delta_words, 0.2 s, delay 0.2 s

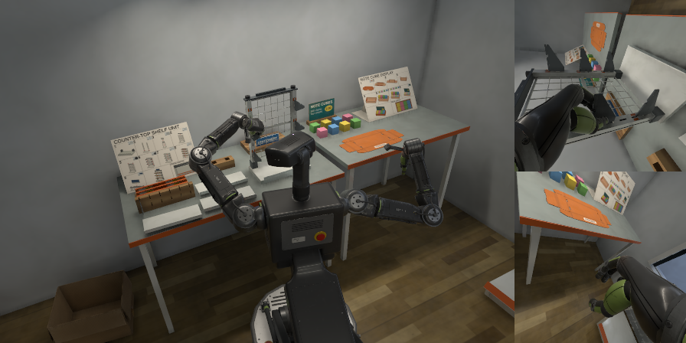R 637 931 1417, 3 100 7, 36 -8 93, 42, tips 15 18 124, 24 75 125, 6 75 125, -10 40 66, -21 39 59. L -74 809 1636, -22 75 62, -94 -1 -33, 0, tips 15 -40 125, 23 -54 125, 6 -53 126, -10 -43 56, -22 -42 51. Base. Camera 1798, -4 53 85, 100 7 0

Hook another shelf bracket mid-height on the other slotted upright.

R tipaway 0t500499500m500501500r500500500l500500500 L left 1 down 1 away 1 tipaway 1t500487496i499506498m499506497r500501500l501501500 B500500500
